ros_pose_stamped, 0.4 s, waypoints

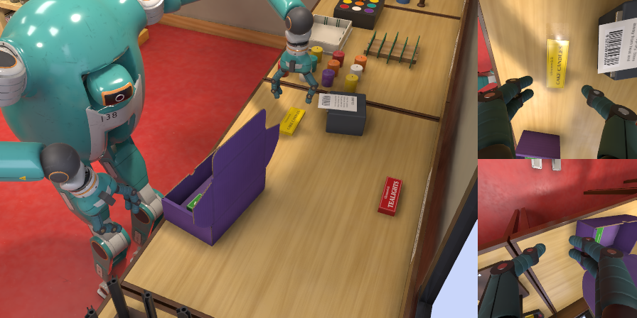R 405 -252 124, 11 36 -93, -5 93 36, 36, tips 0 -27 145, 12 26 147, -12 25 146. L 471 374 111, 1 -2 -100, 98 20 1, 76, tips 0 47 145, 12 -46 146, -12 -46 147. Base. Camera 1012 -659 933, -43 59 -68, 82 58 -1
right_pose: {position: {x: 0.4051, y: -0.2517, z: 0.1240}, orientation: {x: -0.015, y: 0.981, z: 0.183, w: 0.059}}
right_gripper: {position: 0.0356}
right_thumb: {thumb_x: 0.0000, thumb_y: -0.0271, thumb_z: 0.1455}
right_index: {index_x: 0.0115, index_y: 0.0258, index_z: 0.1468}
right_middle: {middle_x: -0.0115, middle_y: 0.0255, middle_z: 0.1465}
left_pose: {position: {x: 0.4707, y: 0.3743, z: 0.1113}, orientation: {x: 0.631, y: 0.776, z: -0.004, w: 0.011}}
left_gripper: {position: 0.0756}
left_thumb: {thumb_x: 0.0000, thumb_y: 0.0470, thumb_z: 0.1454}
left_index: {index_x: 0.0115, index_y: -0.0456, index_z: 0.1465}
left_middle: {middle_x: -0.0115, middle_y: -0.0459, middle_z: 0.1467}
base: {forward: 0.0000, left: 0.0000, turn_left: 0.000}

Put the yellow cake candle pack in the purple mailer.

right_pose: {position: {x: 0.4052, y: -0.2518, z: 0.1237}, orientation: {x: -0.015, y: 0.981, z: 0.183, w: 0.058}}
right_gripper: {position: 0.0360}
right_thumb: {thumb_x: 0.0000, thumb_y: -0.0270, thumb_z: 0.1455}
right_index: {index_x: 0.0115, index_y: 0.0259, index_z: 0.1469}
right_middle: {middle_x: -0.0115, middle_y: 0.0259, middle_z: 0.1465}
left_pose: {position: {x: 0.4709, y: 0.3796, z: 0.0874}, orientation: {x: 0.641, y: 0.767, z: -0.002, w: 0.008}}
left_gripper: {position: 0.0758}
left_thumb: {thumb_x: 0.0000, thumb_y: 0.0473, thumb_z: 0.1454}
left_index: {index_x: 0.0115, index_y: -0.0462, index_z: 0.1465}
left_middle: {middle_x: -0.0115, middle_y: -0.0462, middle_z: 0.1467}
base: {forward: 0.0000, left: 0.0001, turn_left: 0.000}
